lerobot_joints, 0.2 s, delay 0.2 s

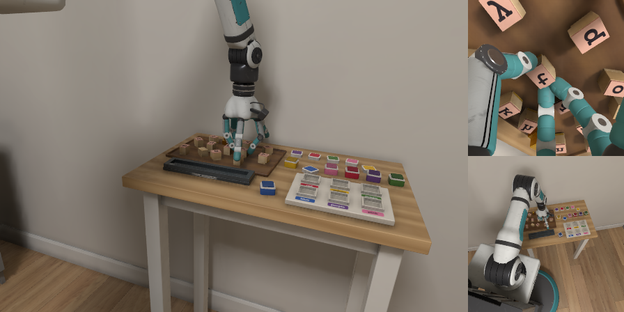R joints -4 69 82 -1 28 -107, 632 39 31, 0 -1 -100, -37 93 -1, 18, tips 0 -28 148, 112 -36 129, 6 10 147, -7 9 146, -112 -36 129. Torso joints 863. Base. Camera 18 -550 328, 66 66 -36, 72 -69 4
{"j1.pos": -4.0, "j2.pos": 69.1, "j3.pos": 82.4, "j4.pos": -0.9, "j5.pos": 28.2, "j6.pos": -106.9, "grip.pos": 11, "thumb_x.pos": 0.0, "thumb_y.pos": -27.7, "thumb_z.pos": 147.5, "index_x.pos": 111.9, "index_y.pos": -36.4, "index_z.pos": 129.1, "middle_x.pos": 6.2, "middle_y.pos": 9.6, "middle_z.pos": 146.6, "ring_x.pos": -6.7, "ring_y.pos": 9.5, "ring_z.pos": 146.4, "little_x.pos": -111.9, "little_y.pos": -36.5, "little_z.pos": 129.1, "t1.pos": 863.4, "forward.pos": 0.0, "left.pos": 0.0, "turn_left.pos": 0.0}

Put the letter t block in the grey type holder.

{"j1.pos": -3.9, "j2.pos": 66.1, "j3.pos": 84.7, "j4.pos": -1.0, "j5.pos": 29.1, "j6.pos": -104.4, "grip.pos": 2, "thumb_x.pos": 0.0, "thumb_y.pos": -16.5, "thumb_z.pos": 143.1, "index_x.pos": 111.5, "index_y.pos": -36.0, "index_z.pos": 129.6, "middle_x.pos": 1.8, "middle_y.pos": 4.1, "middle_z.pos": 143.2, "ring_x.pos": -1.8, "ring_y.pos": 2.3, "ring_z.pos": 141.5, "little_x.pos": -111.5, "little_y.pos": -36.0, "little_z.pos": 129.6, "t1.pos": 863.5, "forward.pos": 0.1, "left.pos": 0.1, "turn_left.pos": 0.0}
